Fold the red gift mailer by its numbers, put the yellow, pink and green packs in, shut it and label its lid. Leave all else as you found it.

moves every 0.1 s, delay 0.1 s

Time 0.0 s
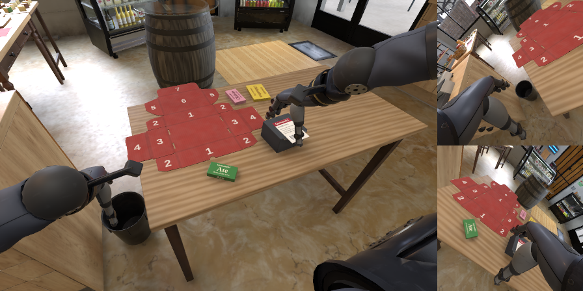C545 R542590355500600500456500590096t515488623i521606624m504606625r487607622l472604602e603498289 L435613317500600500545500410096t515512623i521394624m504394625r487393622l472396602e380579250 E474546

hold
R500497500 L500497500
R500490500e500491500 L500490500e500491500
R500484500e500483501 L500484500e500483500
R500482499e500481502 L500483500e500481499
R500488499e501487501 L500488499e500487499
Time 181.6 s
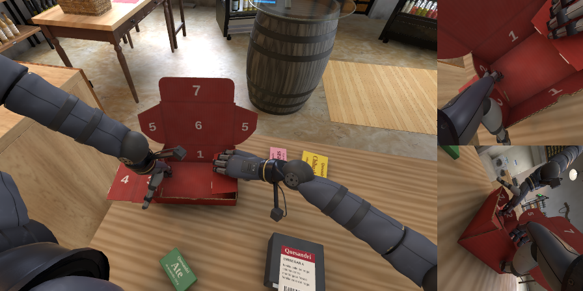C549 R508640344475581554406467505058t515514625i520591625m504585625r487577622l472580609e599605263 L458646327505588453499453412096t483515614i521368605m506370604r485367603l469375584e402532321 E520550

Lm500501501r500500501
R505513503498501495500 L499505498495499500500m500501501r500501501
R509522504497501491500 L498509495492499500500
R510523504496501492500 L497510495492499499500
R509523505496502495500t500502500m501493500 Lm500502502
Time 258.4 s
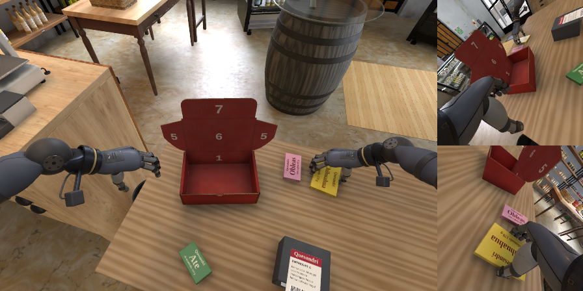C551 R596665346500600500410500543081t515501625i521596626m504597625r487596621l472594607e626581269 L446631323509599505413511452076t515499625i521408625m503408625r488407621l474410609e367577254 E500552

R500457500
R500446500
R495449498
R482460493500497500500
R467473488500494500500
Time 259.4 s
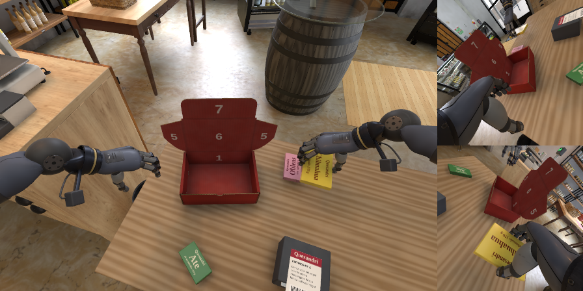C551 R570637337500600500404500529081t516501625i521597626m504597625r487596621l472594607e631569267 L446631323509599505413511452076t515499625i521408625m503408625r488407621l474410609e367577253 E500552

R452495484500491500500
R451496490500492501500
R450498496500493501500
R450500502500493500500
R451500507500493500500e474510535
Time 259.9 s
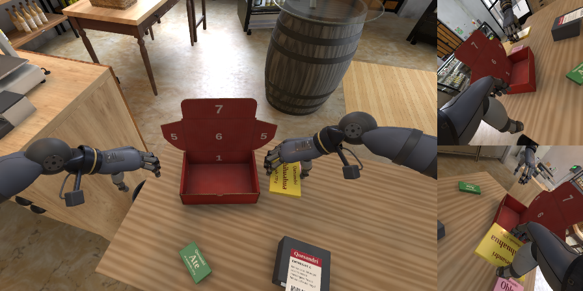C551 R544635331500600500401500514081t516501624i521597626m504597625r487596621l472594607e623575279 L446631323509599505413511452076t515499625i521408625m503408625r488407621l474410609e367577254 E500552

R451500510500494501500
R450501509500494501500
R450501508500494500500t499511501r500496501
R451501509500495500500
R454508512501496500500
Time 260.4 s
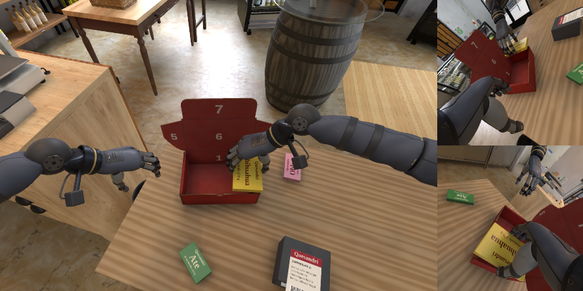C551 R516636336500600499400500502081t516501625i521596626m504597625r487596621l472594607e604580298 L446631323509599505413510452076t515499625i521408625m503408625r488407621l474410609e367577253 E500552

R460518512501496500500r500498500
R473531509
R486542506
R496544502
R500540500
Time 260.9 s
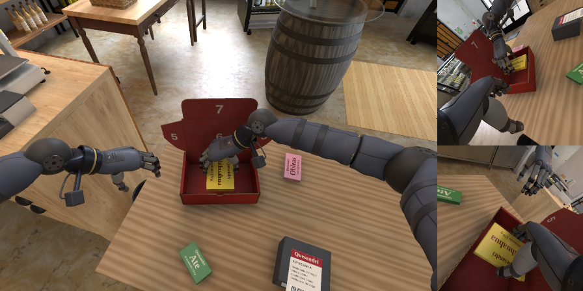C551 R501652341500600500400500498081t516501625i521597626m504597625r487596621l472594607e590590302 L446631323509599505413511452076t515499625i521408625m503408625r488407621l474410609e367577253 E500552

R501532500
R501522499
R501511500
R500503500
hold
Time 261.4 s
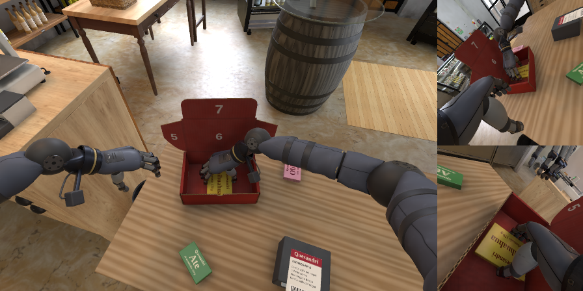C551 R501664341500600500400500498081t516501625i521596626m504597625r487596621l472594607e587595300 L446631323509599505413511452076t515499625i521408625m503408625r488407621l474410609e367577253 E500552

hold
Rt499508500i500496500m500499500l500499501
Rt500503500i500499500r500499500l500500501
Rt500499500i500501500m500501500r500501500l500501500
Rt500498500i500502500m500502500r500503500l500502499
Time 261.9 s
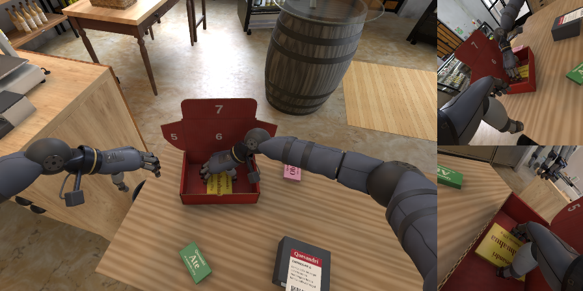C551 R501664341500600500400500498084t516499624i521598626m504598625r487597621l472594607e587595300 L446631323509599505413511452076t515499625i521408625m503408625r488407621l474410609e367577254 E500552

Rt500497500i500500501m500504500r500504500l500504498
Rt500496500i500503500m500505500r500505500l500505498
Rt500494500i500504500r500505500l500507496
Rt499495500
Rr501501500l499506497
Rt500499500l499504498
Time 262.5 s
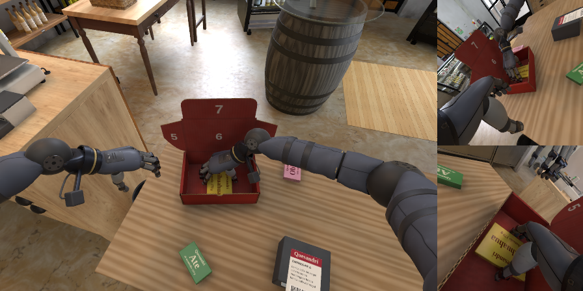C551 R501664341500600500400500498095t515492624i521601626m504603625r487603621l473598605e587595300 L446631323509599505413511452076t515499625i521408625m503408625r488407621l474410609e367577253 E500552

hold
hold
R500479499t500505501i500499500m500495500r500495500l500498501 Lt500501500i500498500m501498500r500499500l499495498
R500458499
R501449499t500504500r500495500 Li500499500
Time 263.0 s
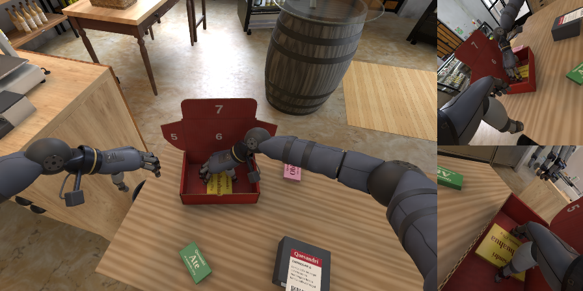C551 R501658341500600500400500498091t515493625i521598627m504600625r488601621l472601604e589591301 L446631323509599505413511452078t515500625i521407625m504407625r488407621l474409608e367577253 E500552

R504451497m500497500e514475507 Ll499497499
R517460496499502500500
R531472494499503500500t500498499i500506498m501500500l500503498 L502501498
R542485493500503500500t500501500i500505499m500499500l500503499 L513507485499499501500
R548494492500504500500t500501500i500505498l500501500 L524513471498498503500
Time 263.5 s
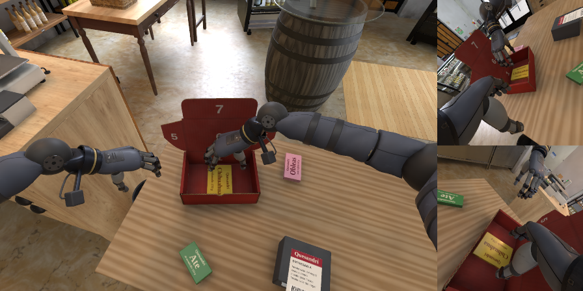C551 R510637339500600500400500501086t515496624i521596627m504597625r488597621l472602604e604580298 L447632322509599505413510452079t515500625i521407625m504406625r488406621l473405607e367577253 E500552

R550498491499504500500i500502499 L529516465498497504500
R550499491499504500500i500498499l500496502 L530516464498497503500
R549499492500504500500i500501500l500496502 L529516464498497503500
R549499493500504500500t500505501i500499501m500499500 L528516465498498503500
R548500499500504500500t499501500i500499500m501500500l500498501 L529517466498498503500
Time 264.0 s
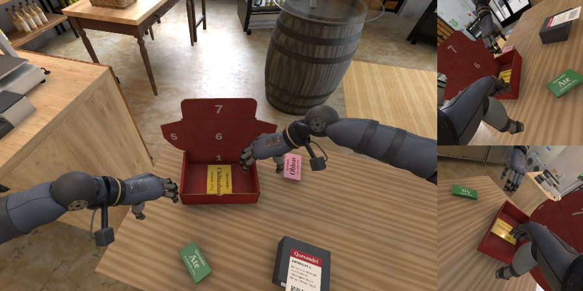C551 R537636334500600500400500509085t516497625i521599626m504596625r488597621l472599605e622576281 L462641303503600501415503447079t515500625i521407625m504406625r488406621l473405607e372589251 E500552

R546502509499505500500t500505501i500496500m500499500 L530518466499497502500
R540505523499506500500t500508501i500495500m500498500 L530519467500497501500
R533507534500507499500t500509501i500496501m500497500 L529519468500498501500
R530508539500507499500t500495499i500501499m500502500 L529519469500498500500
R528511539500507500500 L527518471500498500500
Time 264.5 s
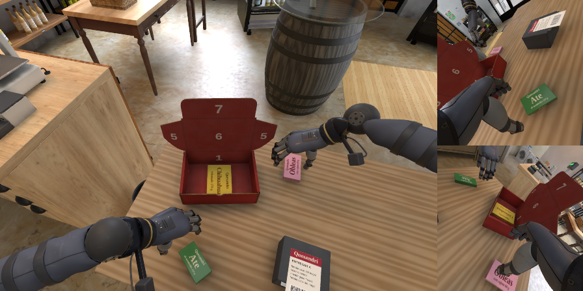C551 R559638345500600500402500520072t515507626i521593627m504593625r488597621l472598606e624575278 L478651285500600500418500443079t515500625i521407625m504406625r488406621l473405607e384608243 E500552

R521522530500506500500 L517511481
R513531518500504499500
R506523509 L500501500
hold
R500500500501500500500
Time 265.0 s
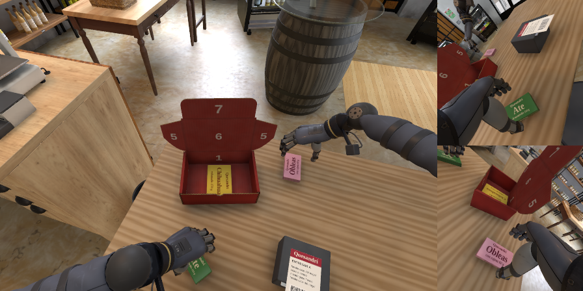C551 R568649356500600499404500527084t515498625i521596625m504597625r488597621l472598606e619579282 L484655278500600500419500442079t515500625i521407625m504406625r488406621l473405607e388612239 E500552

hold
hold
R500515499500499500500 L500506500500499500500
R499529499 L499513500
R499529500 L499516500500499500500
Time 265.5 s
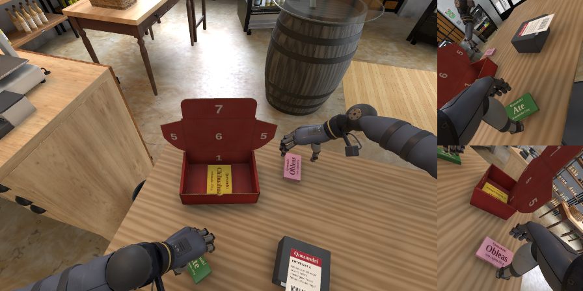C551 R568653356500600500403500526084t515498625i521596625m504597625r488597621l472598606e618582283 L484657279500600500419500441079t515500625i521407625m504406625r488406621l473405607e388612239 E500552

R500523500 L499516500500499500500
R500520500 L500515499500499500500
R500517499 L500514499500499500500
R500510500 L500509500
hold
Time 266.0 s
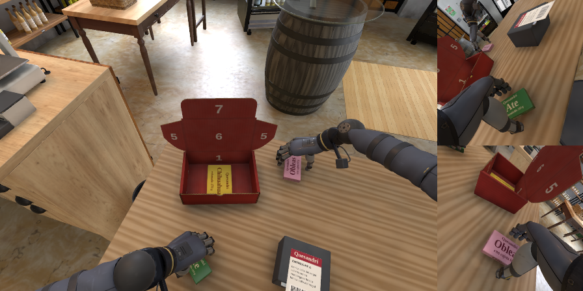C551 R568664356500600500403500526084t515498625i521596625m504597625r488597621l472598606e614587284 L484665278500600500420500440079t515500625i521407625m504406625r488406621l473405607e389613237 E500552

hold
hold
Rt500507500i500491500m500492500r500491500l500496502 Lt500493500i500509500m500508500r500509500l500508502
Rt500511500i500487500m500488500r500488500l500493503 Lt500489500i500513500m500512500r500513500l500511502
Ri500487500m500488500r500488500l500492503 Lt500489500i500512500m500512500r500513500l500511501
Rt500509500i500488500m500488500r500488500l500489502 Lt500490500i500512500m500512500r500512500l500512500
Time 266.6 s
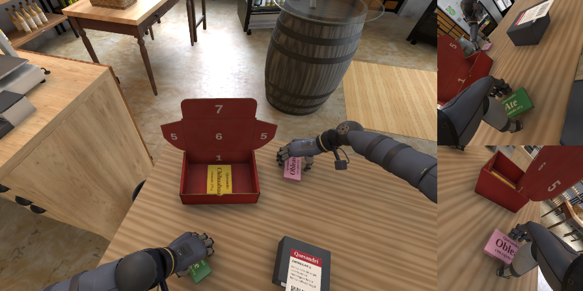C551 R568665356500600500403500526066t515506625i521586625m504588625r488588621l472593608e614587284 L484665278500600500420500440062t515492625i521417625m504415625r488416621l473415609e389613237 E500552

Rt500510500i500495500m500493500r500495500l500487501 Lt500490500i500505500m500510500r500505500l500505500
Rt500509500i500495500m500495500r500495500l500494500 Lt500491500i500505500m500505500r500505500l500505500
Rt500499500i500499500m500500499r500494500l500495500 Lt500500499i500501500m499500500r499500500l500504500
Rt500502500i500496500m500498500r500499500l500497500 Lt500496499i500503499m500501499r500501500
Rt500508499i500494499m500497499r500499500 Lt500492499i500505499m500502499r500501500
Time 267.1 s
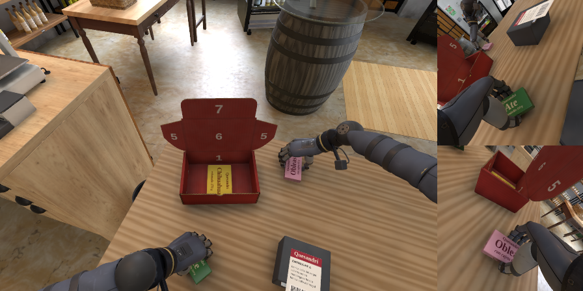C551 R568665356500600500403500526055t516509625i521580625m504580625r488579622l473579610e614587284 L484665278500600500420500440050t515488625i521423625m504423626r487423622l473425609e389613237 E500552

Rt500511499r500499500 Lt500489499i500506499
Rt500512499i500494500m500496500r500499500l500498500 Lt500488499i500507500m500504500l500501500
Rt500512499i500493500m500495500l500497500 Lt500488499r500502500l500503500
Rt499512499i500492500r500498500l500497500 Li500508499m500505499
Ri500492499 Li500507499m500504499
hold
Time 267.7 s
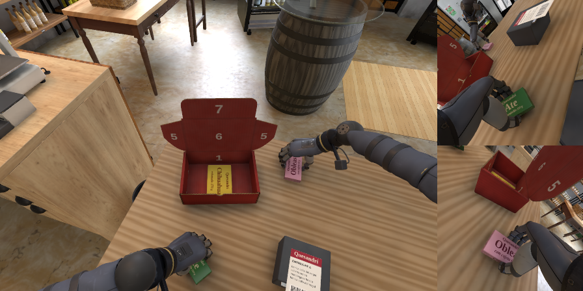C551 R568665356500600500403500526052t515511625i521578626m504578626r488579622l473574610e614587284 L484665278500600500420500440047t515487624i521425625m504424625r487424622l473429609e389613237 E500552

hold
R500478500
R499457500
R499447500e516473497
R497450495500499500500
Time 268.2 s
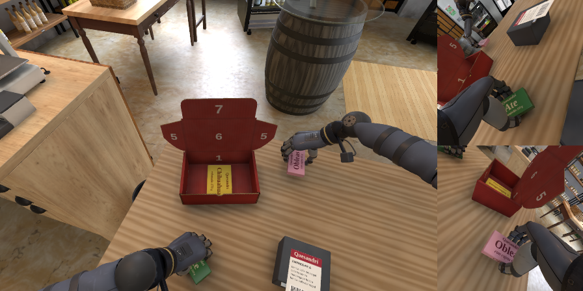C551 R568650356500600500403500526052t515511625i521577626m504578626r488578622l473574610e619580283 L484665278500600500420500440047t515487624i521425625m504424625r487424622l473429609e389613237 E500552

R490460484500497500500
R482472471499494500500
R477483462499493500500
R473490458500492500500
R469495460500492500500
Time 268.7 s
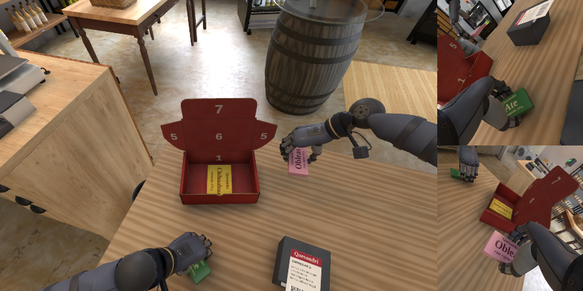C551 R558636340500600500401500516052t515511625i521577626m504578626r488578622l473574610e626573276 L484665278500600500420500440047t515487624i521425625m504424625r487424622l473429609e389613237 E500552

R465496467500493501500
R458498483499494501500
R452499498499495500500
R450500507500496500500
R450501510500496500500
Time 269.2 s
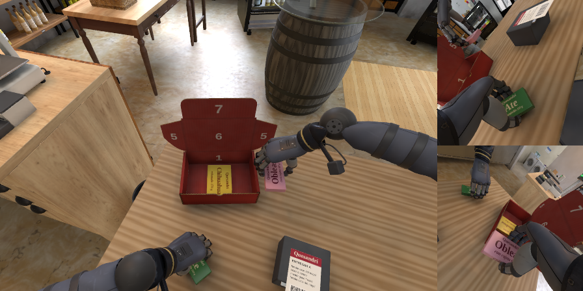C551 R534635333500600500400500505052t515511625i521577626m504578626r488578622l473574610e619577285 L484665278500600500420500440047t515487624i521425625m504424625r487424622l473429609e389613236 E500552

R450501509500496500500e467508533
R450501509500497500500
R451503510500497501500t501512499i499494499m500496499
R453508511500497501500
R463522511
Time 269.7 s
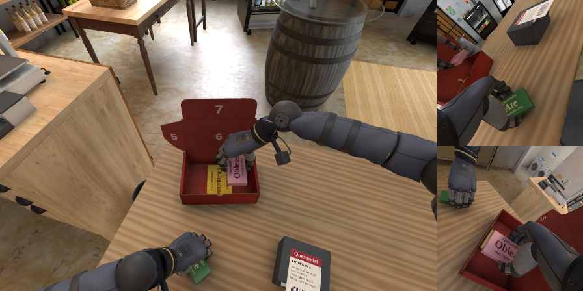C551 R508638338500600499400500499052t516511625i521578625m504578626r488578622l473574610e599582301 L484665278500600500420500440047t515487624i521425625m504424625r487424622l473429609e389613237 E500552

R476536510
R489542506501500500500
R498540501
R501532500
R501523500
